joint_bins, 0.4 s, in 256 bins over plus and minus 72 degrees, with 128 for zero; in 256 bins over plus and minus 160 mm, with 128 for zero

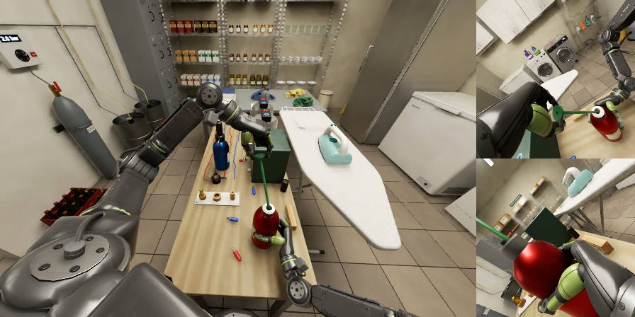R joints 51 19 -114 91 119 55 30, 424 112 112, 22 97 -9, 98 -22 0, 96, tips 15 -16 120, 21 98 126, 4 92 125, -12 92 121, -27 92 108. L joints 60 50 -31 104 98 -83 -18, 467 181 387, 4 -22 -98, -42 88 -22, 16, tips 15 -24 124, 15 -68 125, 7 -44 67, -10 -41 59, -21 -41 54. Torso joints 452. Base. Head 30 39. Camera 97 45 692, 67 39 -64, 50 -87 0

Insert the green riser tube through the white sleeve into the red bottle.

128 128 128 128 128 128 128 247 128 128 128 128 128 128 128 128 128 128 128 128 128 128 128 142 123 117 152 107 121 148 5 128 128 128 128 128 128 128 128 128 128 128 128 128 128 128 128 128 128 128 128 128
